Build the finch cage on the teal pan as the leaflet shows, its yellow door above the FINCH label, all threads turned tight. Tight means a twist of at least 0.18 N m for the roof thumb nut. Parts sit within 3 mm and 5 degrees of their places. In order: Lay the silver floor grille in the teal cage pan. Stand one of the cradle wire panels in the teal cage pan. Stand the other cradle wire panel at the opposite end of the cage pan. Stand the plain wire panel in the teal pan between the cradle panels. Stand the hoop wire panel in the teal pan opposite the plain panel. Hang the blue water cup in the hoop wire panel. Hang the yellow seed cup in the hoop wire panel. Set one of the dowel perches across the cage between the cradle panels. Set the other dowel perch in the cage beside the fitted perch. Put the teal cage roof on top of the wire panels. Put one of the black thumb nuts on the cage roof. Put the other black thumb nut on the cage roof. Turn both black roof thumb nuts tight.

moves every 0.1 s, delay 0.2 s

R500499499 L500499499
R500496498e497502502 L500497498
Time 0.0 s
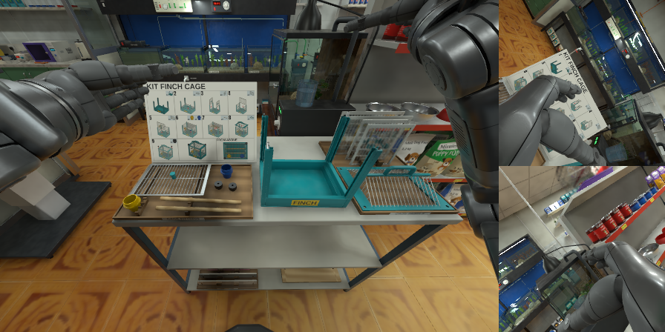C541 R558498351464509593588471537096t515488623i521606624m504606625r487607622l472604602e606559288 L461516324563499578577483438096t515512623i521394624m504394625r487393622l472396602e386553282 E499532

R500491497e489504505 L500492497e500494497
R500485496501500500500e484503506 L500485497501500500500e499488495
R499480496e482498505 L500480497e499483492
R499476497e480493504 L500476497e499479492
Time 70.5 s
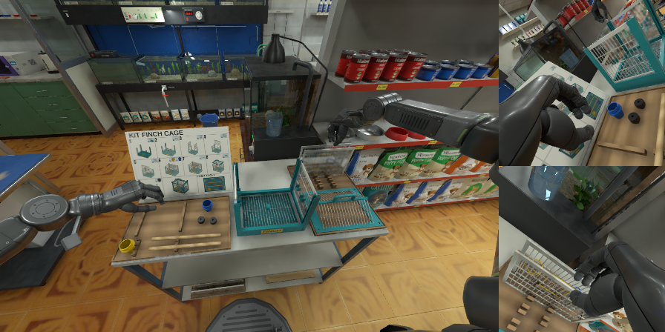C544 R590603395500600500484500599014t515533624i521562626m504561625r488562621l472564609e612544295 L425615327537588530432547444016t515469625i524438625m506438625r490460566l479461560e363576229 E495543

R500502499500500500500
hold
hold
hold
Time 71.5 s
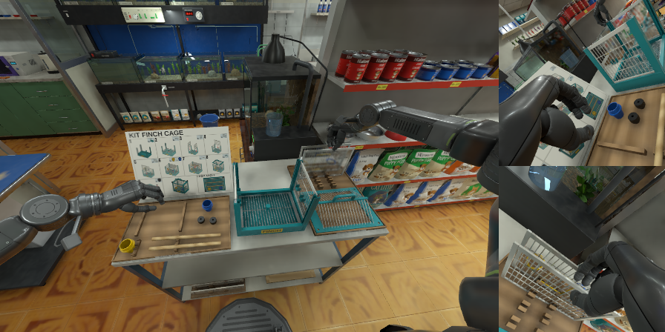C544 R590607395500600500485500599014t515533624i521562626m504561625r488562621l472564609e611545296 L425615327537588530432547444016t515469625i524438625m506438625r490460566l479461560e363576229 E495543

R500505504
R499512508
R499516507
R500514503501500500500
R501509500e498501503
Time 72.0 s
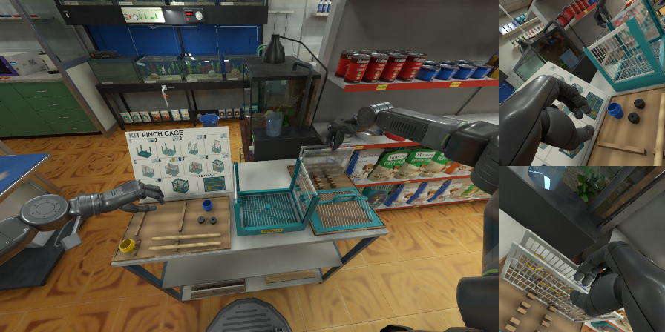C544 R590611397500600500485500599014t515533624i521562626m504561625r488562621l472564609e609548299 L425615327537588530432547444016t515469625i524438625m506438625r490460566l479461560e363576229 E495543

Rm500501501
R501506497t500504500i500494499m500498501r500495500l500495500
Ri500494500m500497501
Rm500497501r500495500l500494500
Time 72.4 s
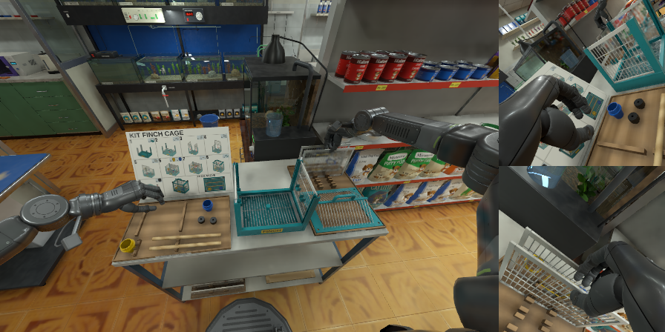C544 R590612398500600502485498599012t515533624i521561625m504560624r488561622l472563609e609548299 L425615327537588530432547444016t515469625i524438625m506438625r490460566l479461560e364576230 E495543

Rt500503500i500495500m500497501r500495500l500494500
Rt500501500i500494500m500497501r500495500l500494500
Rt500498500m500498501r500495500
Rt500501500i500499499m500503501r500495500l501496500
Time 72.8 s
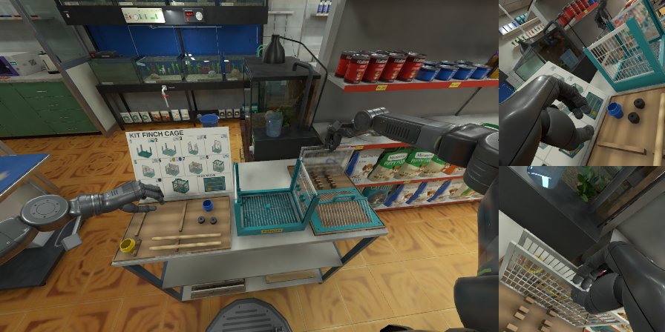C544 R590612398500600502485498599003t515536624i521555626m504554624r488555622l472556609e609547299 L425615327537588530432547444016t515469625i524438625m506438625r490460566l479461560e364576229 E495543

Rt502518494i499493496m500501500
Rt504533485i498486493m500497498
Rt506540476i498479489m500493496r501493497
R501501498498499500500t505538478m500492496r502492496
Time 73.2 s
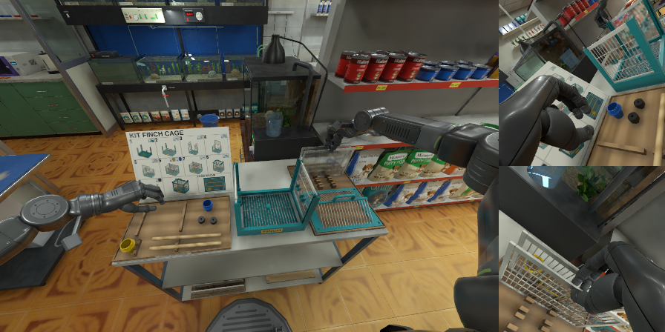C544 R590612398500600502485498599000t515538624i521552625m504552623r487551622l473552610e609547299 L425615327537588530432547444016t515469625i524438625m506438625r490460566l479461560e364576229 E495543

R502492499498497500500i501478489r502491495l500499500
R502480499499495500500
R501468498500493500500r501493496
R501460493501494500500
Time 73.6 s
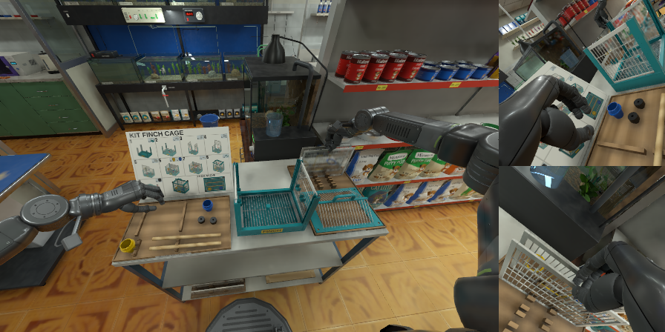C544 R590609397500600500480500598000t515540623i520553625m503552623r488550621l473551609e609547298 L425615327537588530432547444016t515469625i524438625m506438625r490460566l479461560e363576229 E495543

R501455488501496501500i499476488r501496498
R501452485502498501500e511481485
R501450483503499500500e512479481
R502450481503500500500e512481481
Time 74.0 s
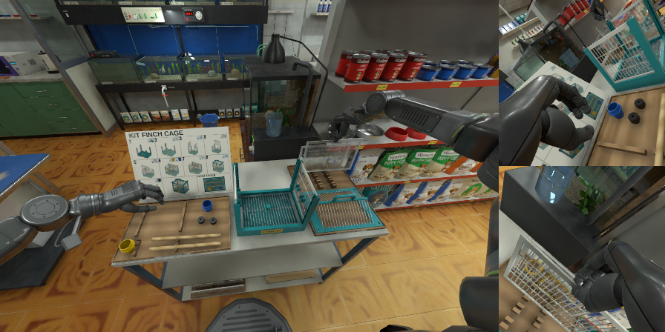C544 R590592394499600503474497596000t516540623i521554626m503551623r488548621l473550609e613541293 L425615327537588530432547444016t515469625i524438625m506438625r490460566l479461560e363576229 E495543

R502449480503500500500
R501449481503500500500t503535479i498475487r500497498
R500450481503500500500
R493453482502500501500
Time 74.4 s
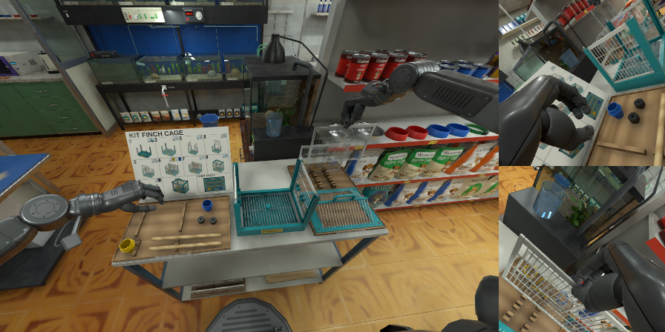C544 R590573387500600507474493596000t517540623i521554626m503551623r488549621l473550609e618534285 L425615327537588530432547444016t515469625i524438625m506438625r490460566l479461560e363576229 E495543

R480460484502500501500e500484491
R466473488
R454486492
R448496495t502535480m502492496r500497499
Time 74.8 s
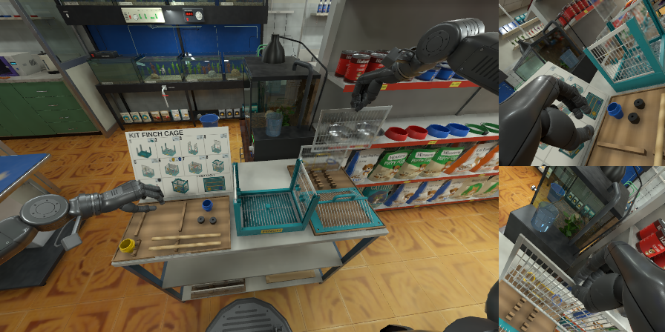C544 R585555380499599511474489596000t517540623i521554626m503551623r488549620l473550609e618528282 L425615327537588530432547444016t515469625i524438625m506438625r490460566l479461560e363576229 E495543

R447500496e485487511
R447501496e482486513
R447500496e480486514
R447500496500499501500e478487516
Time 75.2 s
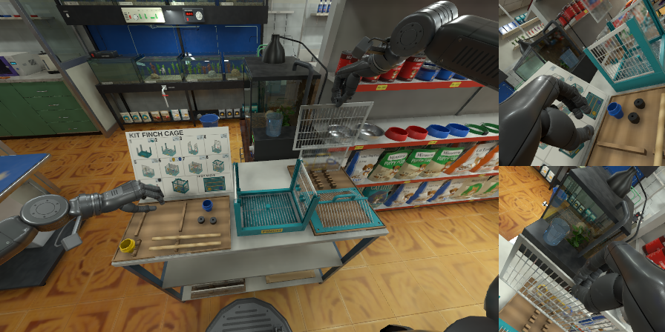C544 R561554378499599511474490596000t517540623i521554626m505552624r487549621l473550609e612523286 L425615327537588530432547444016t515469625i524438625m506438625r490460566l479461560e364576229 E495543

R448500496e476487515
R448502494e474488515
R449504491e474488514
R453504489501500501500e476489512
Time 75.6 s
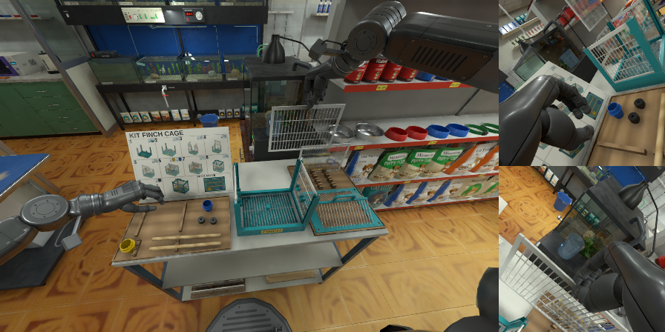C544 R541554377498599510473490596000t517540623i521554626m506552624r487549621l473550609e602517293 L425615327537588530432547444016t515469625i524438625m506438625r490460566l479461560e364576229 E495543

R459505488e478491510
R469506489t501535480
R479504490
R488502493
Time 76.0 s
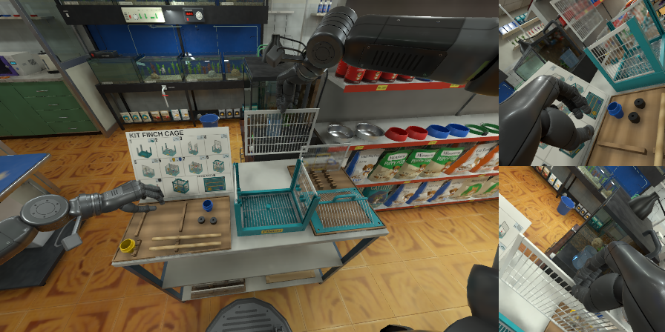C544 R522557373498599511473489596000t517540623i521554626m506552624r487549621l473550609e593513298 L425615327537588530432547444016t515469625i524438625m506438625r490460566l479461560e364576229 E495543

hold
hold
hold
R501499499
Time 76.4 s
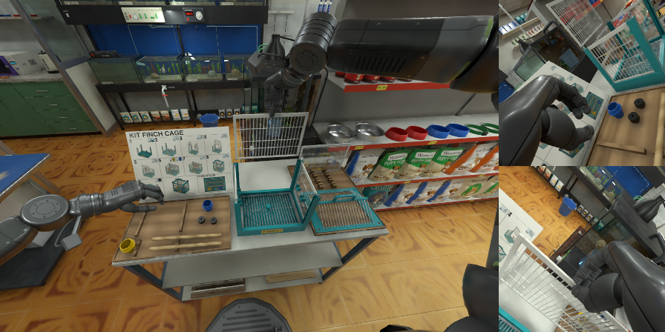C544 R517558371498599511473489596000t517540623i521554626m506552624r487549621l473550609e591513298 L425615327537588530432547444016t515469625i524438625m506438625r490460566l479461560e364576229 E495543

R501499498t500534480i498474486
R502501491502501500500
R503502484505501500500
R503504484
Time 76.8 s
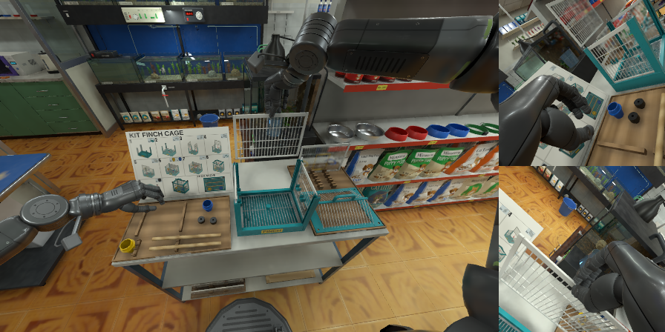C544 R517558371498599511473489596000t516540623i521554626m506552624r487549621l473550609e592513298 L425615327537588530432547444016t515469625i524438625m506438625r490460566l479461560e364576229 E495543

R503504490502500500500
R502506495
R501507498
hold
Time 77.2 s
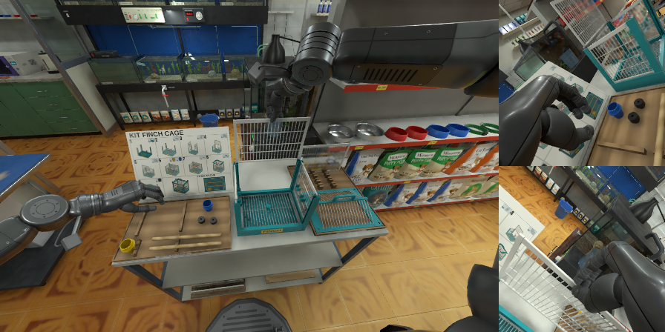C544 R517560366498599516474484595000t516540623i521553626m506552624r487549621l473550609e594513296 L425615327537588530432547444016t515469625i524438625m506438625r490460566l479461560e364576229 E495543

R501501500
Re498497499
hold
hold
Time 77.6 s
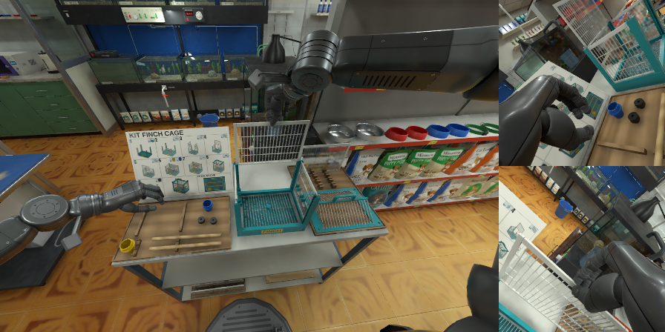C544 R517562366498599516474484595000t516540623i521553626m506552624r487549621l473550609e594513296 L425615327537588530432547444016t515469625i524438625m506438625r490460566l479461560e364576229 E495543

R501508499t499534481i498474486m499491495
R502519499
R502529499
R502533500e500510507
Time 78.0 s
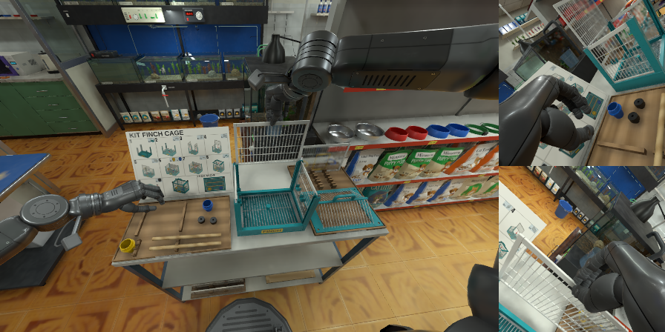C544 R517564366498599516474484595000t516540623i521553626m504552624r487549621l473550609e595514297 L425615327537588530432547444016t515469625i524438625m506438625r490460566l479461560e364576229 E495543

R501537499
R501537499
R501536499
R501535499e498515509
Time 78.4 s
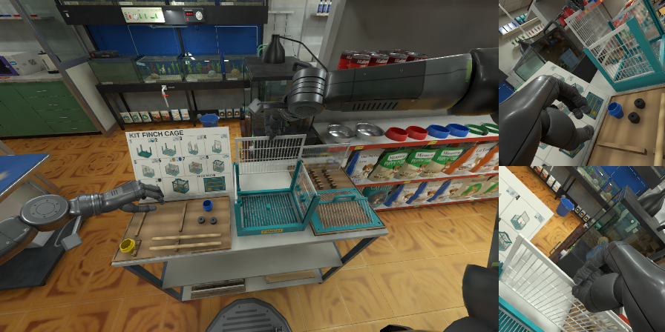C544 R517579366498599516474484595000t516540623i521553626m503551624r487549621l473550609e595520301 L425615327537588530432547444016t515469625i524438625m506438625r490460566l479461560e364576229 E495543

R501535499501500500500e497515509
R501532499e498516508
R502524498e499513506
R501517498
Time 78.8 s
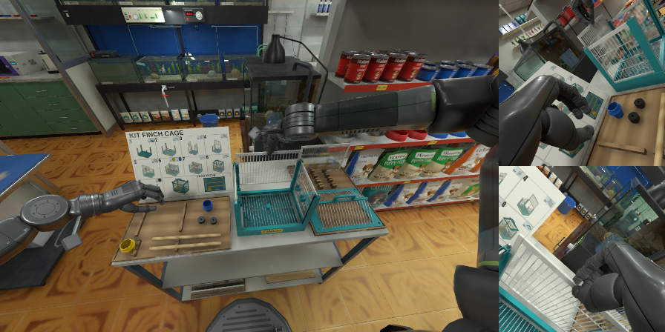C544 R517595366498599516474484595000t516540623i521553626m503552624r487549621l473550609e594527304 L425615327537588530432547444016t515469625i524438625m506438625r490460566l479461560e364576229 E495543

R501511499
R501510499
R501505499
Rt498526487i498480490m501493496r501498499
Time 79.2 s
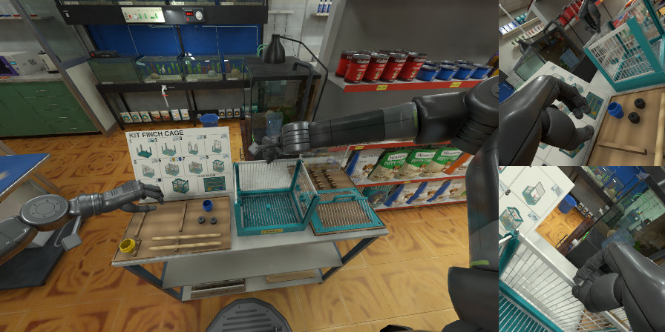C544 R517602365498599516474484595000t516540623i521553626m503551624r487549621l473550609e593530306 L425615327537588530432547444016t515469625i524438625m506438625r490460566l479461560e364576229 E495543

Rt499509497i499493498m501498499r500499500
Rt500499500i500501500m500501500r500501500l500501500
Rt500499500i500501500m500501500r500501500l500502500
R502499499t500499500i500502500m499502500r500502500l500503500
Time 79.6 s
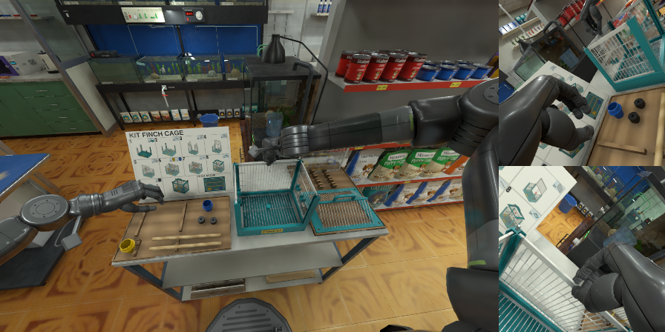C544 R517603365498599516474484595000t516539624i521554626m503552624r487549621l473550609e593531306 L425615327537588530432547444016t515469625i524438625m506438625r490460566l479461560e364576229 E495543

Rt500498500i500502500m500502500r500503500l500503500
Rt499495499i500507499m500506500r500508500l500505500
Rt499494500i500506499m501506501r500509500l500508500
Rt499496501i500504500m501505501r500508500l500506500
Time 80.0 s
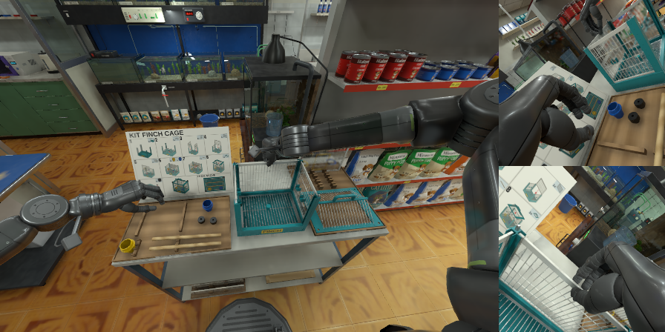C544 R517603365498599516474484595006t516536623i521558626m503555624r487553621l473554609e593531306 L425615327537588530432547444016t515469625i524438625m506438625r490460566l479461560e364576229 E495543

Ri500501500m501503501r500505501l500507500
hold
hold
hold
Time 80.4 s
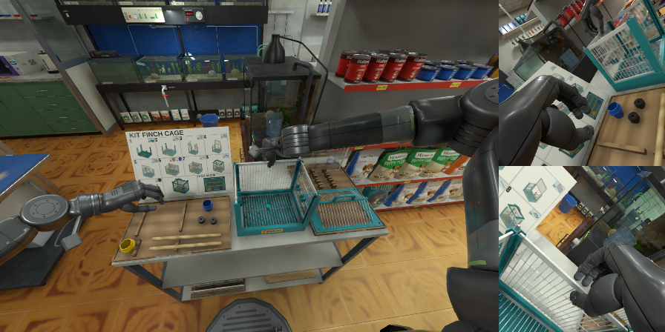C544 R517603365498599516474484595014t515532624i521562625m504561625r487561622l473563609e594531306 L425615327537588530432547444016t515469625i524438625m506438625r490460566l479461560e364576229 E495543

hold
hold
R502499500
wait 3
R501490499
R502481500
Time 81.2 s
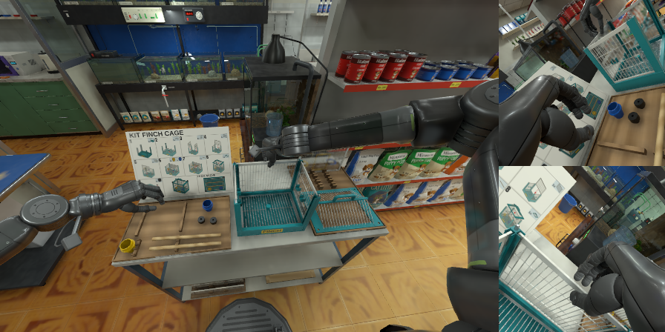C544 R517603366498599516474484595014t515532624i521562625m504561625r487562622l473564609e594531306 L425615327537588530432547444016t515469625i524438625m506438625r490460566l479461560e364576229 E495543

R507474502
R514473506500501500500e509486489
R527480513501502501500e515492487
R538489519502502501500e521501486
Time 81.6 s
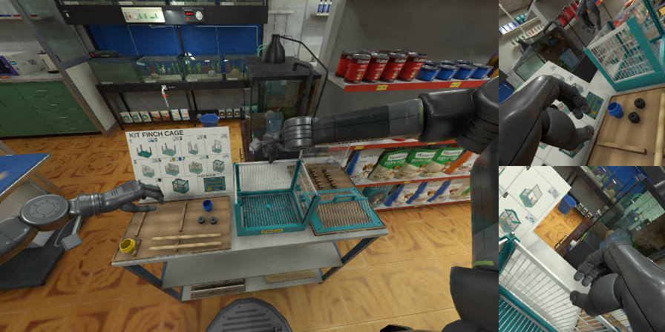C544 R520594367498599516474484595014t515532624i521562625m504561625r487562622l473564609e596526303 L425615327537588530432547444016t515469625i524438625m506438625r490460566l479461560e364576229 E495543

R545497524502502501500e523507486
R546501525501502501500e521511488
R547502525502503501500e522519489
R547502524502503501500
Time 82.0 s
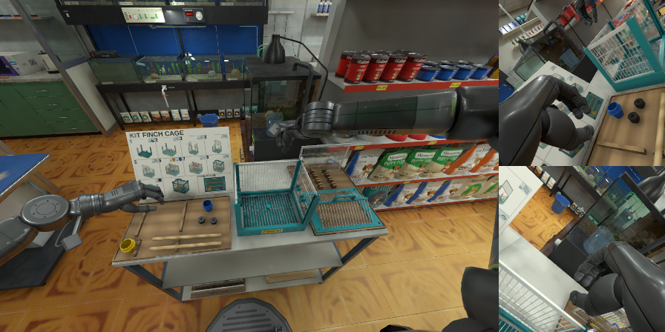C544 R537591377497598519477481596014t515532624i521562625m504561625r487562622l473564609e605528297 L425615327537588530432547444016t515469625i524438625m506438625r490460566l479461560e364576229 E495543

R547502524502502501500
R547502525502502501500
R546502525502503501500
R546503525501503501500
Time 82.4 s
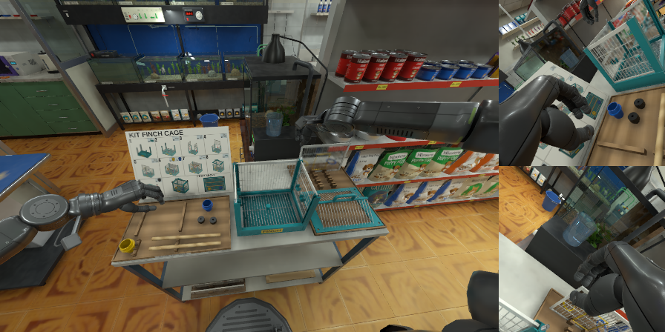C544 R554592386497598521481479596014t515532624i521562625m504561625r487562622l473564609e612534293 L425615327537588530432547444016t515469625i524438625m506438625r490460566l479461560e364576229 E495543

R546503525497502500500e498504504
R545505525493502499500
R542507526489501498500
R537513523486500497500
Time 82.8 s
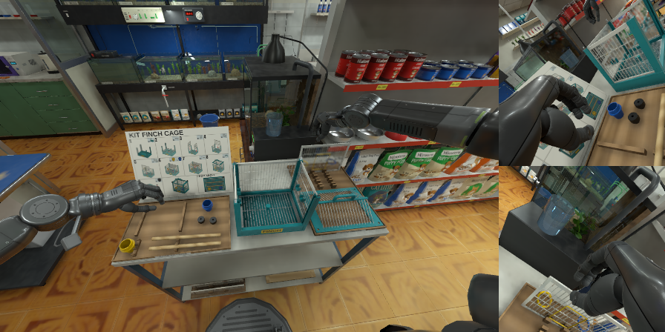C544 R576594398497598517485482597014t515532624i521562625m504561625r487562622l473564609e611538295 L425615327536588530432547444016t515469625i524438625m506438625r490460566l479461560e363576229 E495543

R526519517488499498500
R516523510493500499500
R509521504497500499500
R504515500
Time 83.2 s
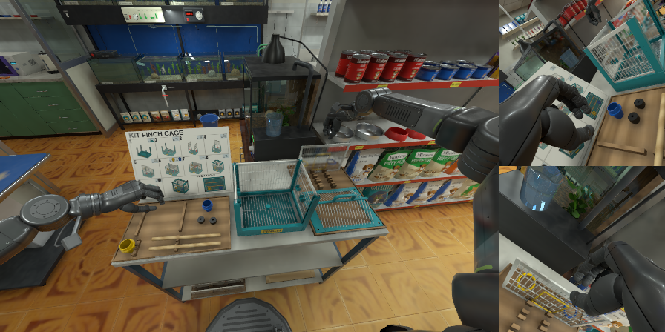C544 R587601404499600501484498599014t515532624i521562625m504561625r487562622l473564609e602545304 L425615327537588530432547444016t515469625i524438625m506438625r490460566l479461560e363576229 E495543

R501507499
R501502499
hold
hold
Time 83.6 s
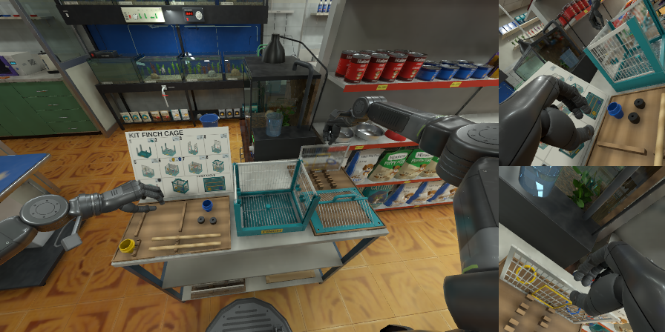C544 R589607405500600500484500599014t515532624i521562625m504561625r487562622l473564609e602548305 L425615327537588530432547444016t515469625i524438625m506438625r490460566l479461560e363576229 E495543

hold
hold
R500498498
R499498498
hold
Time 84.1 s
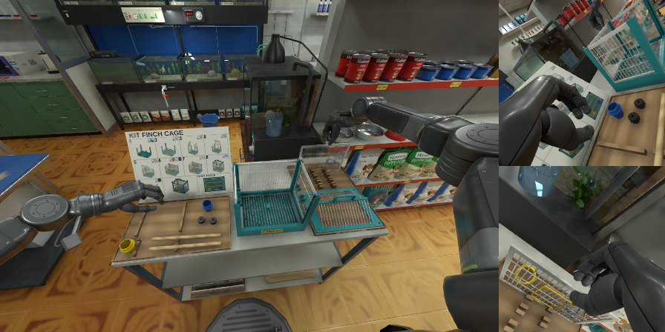C544 R589607405500600500484500599014t515532624i521562625m504561625r487562622l473564609e602548305 L425615327537588530432547444016t515469625i524438625m506438625r490460566l479461560e363576229 E495543

R500498499
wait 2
R501506500
R501514502500501500500
R501517502
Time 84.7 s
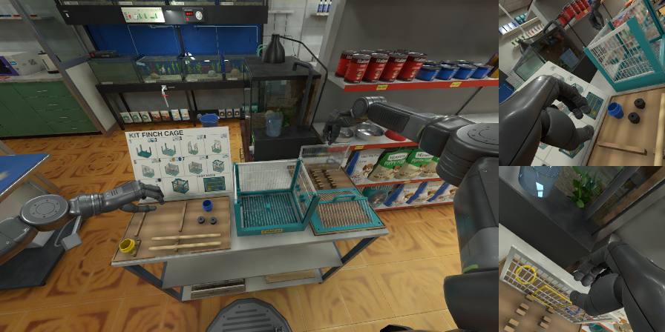C544 R589607405500600500484500599014t515532624i521562625m504561625r487562622l473564609e601548305 L425615327537588530432547444016t515469625i524438625m506438625r490460566l479461560e363576229 E495543

R501514500
R501507499
hold
hold
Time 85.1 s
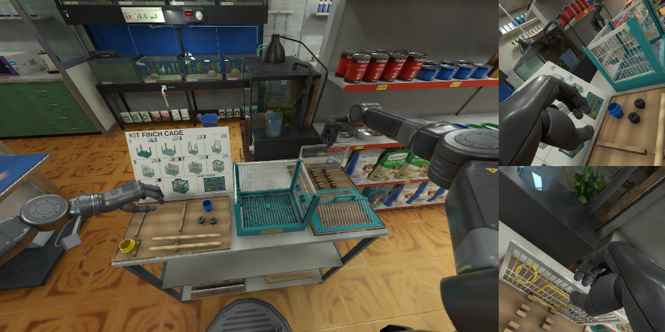C544 R589614406500600500485500599014t515532624i521562625m504561625r487562622l473564609e600552306 L425615327537588530432547444016t515469625i524438625m506438625r490460566l479461560e364576229 E495543

Rt500504500i500497500m500498500r500497500l500497500
Rt500506500i500495500m500496500r500494500l500495500
Ri500495500m500495500l500495500
Rt500505500i500495500m500495500r500494500l500494500
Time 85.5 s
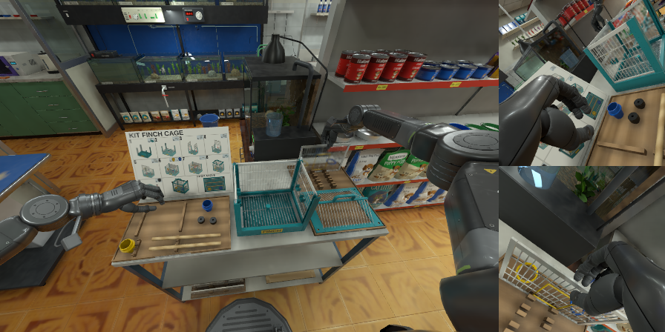C544 R589614406500600500485500599007t515536625i521558625m504558625r487558622l473560609e600552306 L425615327537588530432547444016t515469625i524438625m506438625r490460566l479461560e363576229 E495543

Rt500505500i500495500m500495500r500494500l500494500
Rt500500499i500495500m500495500l500495500
R500498499t500502499i500498500m499500500r500496499l500496500 L501499499
R500490499500497500500t502518493i499492496m500497498e499493499 L506501503498497502500
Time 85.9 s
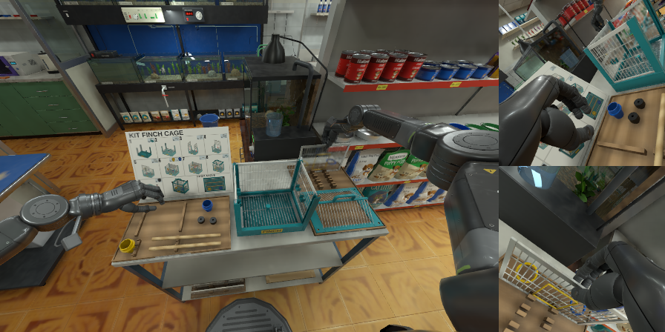C544 R589614406500600500485500599001t515537625i521554626m504554626r487553622l472554610e600552306 L425615327537588530432547444016t515469625i524438625m506438625r490460566l479461560e363576229 E495543

R500479499500495500500t504535484i499485493m501494496r501496498 L512504508495494503500
R501468498501494500500t506542475i498479488m501490494r501494498 L519505513493491504500
R501464495501493500500t505539476r501494497 L524508516492489505500
R502456490502495500500t505539477i496477488m500489494l500499500 L527507519492487506500e511527532
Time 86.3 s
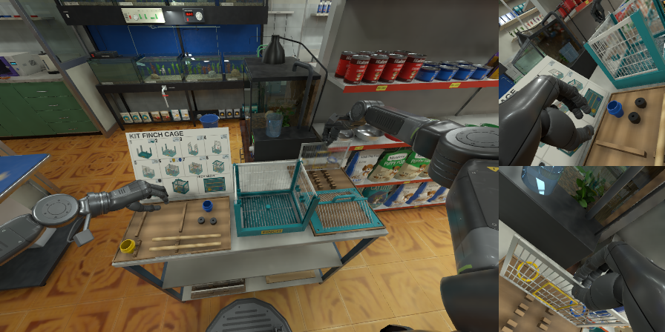C544 R589608406500600500479500598000t516541624i523554626m504553625r487551622l472552610e601549305 L429618330531591526435541436016t515469625i524438625m506438625r490460566l479461560e364577234 E495543

R502451485502497500500i497475487r501494497e515476485 L528508521491485507500
R502448481502499500500t504537478r501496498e517475480 L528509522490484507500
R501445481503499501500e515474480 L527508523491484507500
R501447480503500500500 L527510522490485507500
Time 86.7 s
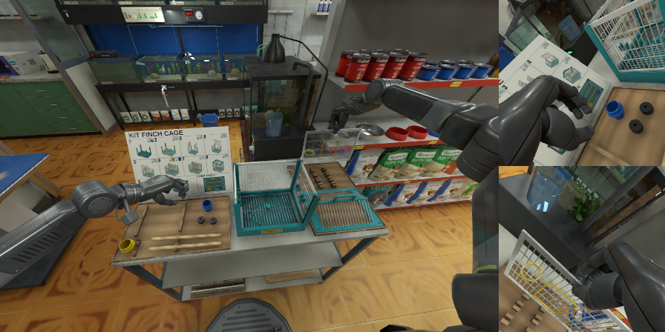C544 R589587401500600503474497597000t516542624i521556626m502552624r487549621l472551610e607539299 L440621339518597519446525420016t515469625i524438625m506438625r490460566l479461560e371590249 E495543

R501447480503500500500 L527509522490485506500
R499447478503500501500 L526511522491485506500
R495450475503500501500 L525514520492486506500
R484459469 L519520514494490505500
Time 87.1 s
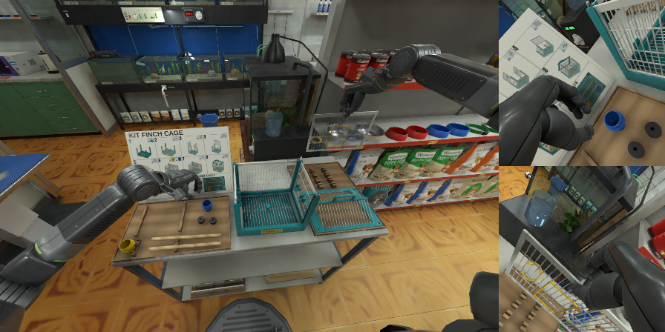C544 R590565393499600508474492596000t516542624i521555626m502552624r487549621l472551610e612531290 L451626348506600507463508407016t515469625i524438625m506438625r490460566l479461560e386600268 E495543

R473471464501500500500e511487478 L511524508496494503500
R463484462e510490480 L504523503498497502500
R458493462e508494484 L500517500
R456498463500499500500e506495488 L499510499
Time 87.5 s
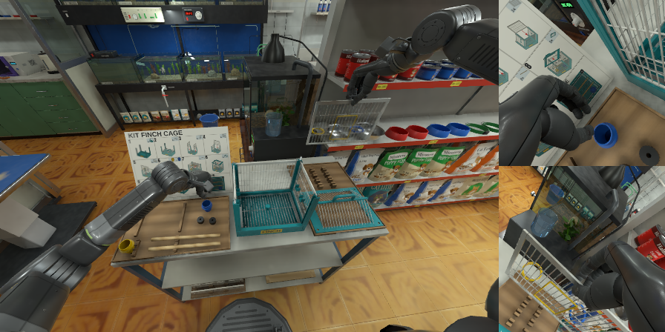C544 R577553377499599511474489596000t516542624i521555626m502552624r487549621l472551610e617526281 L457636352500600500473500404016t515469625i524438625m506438625r490460566l479461560e395604275 E495543

R457499463t503537478i498474486r501497499e504496491
R458499463e501493493
R458500463e498491495
R457499463e496489498
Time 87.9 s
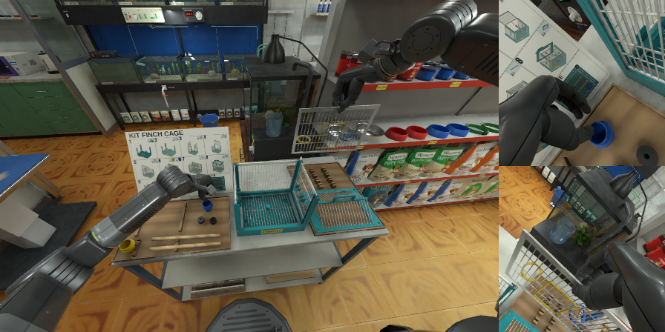C544 R560553362499599511474489596000t516542624i521555626m502552624r488549621l472551610e619524277 L457638353500600500473500404016t515469625i524438625m506438625r490460566l479461560e396605274 E495543

R456499462e494488500
R457498463500500501500e491485502
R457499462e488483503
R458498462e485480504
